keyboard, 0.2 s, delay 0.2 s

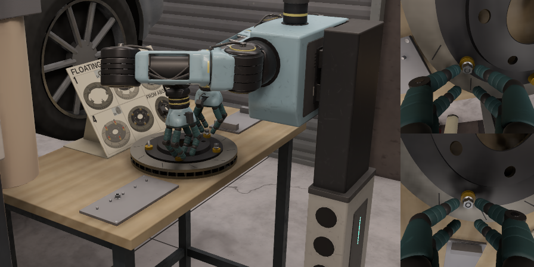R 30 629 1775, 3 99 10, -94 -1 35, 20, tips 19 -18 131, 19 18 131, -19 19 131, -19 -18 131. L -48 630 1558, 7 99 -8, 73 0 68, 18, tips 19 17 131, 19 -17 131, -19 -17 131, -19 17 131. Base. Camera 1546, 0 35 94, 100 0 0

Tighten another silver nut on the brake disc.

R> e2 x12 thumb 0 2 0 index 0 -1 0 middle 0 -2 0 ring 0 2 0 L> a1 e2 x10 thumb 0 -2 0 middle 0 1 0 ring 0 -1 0
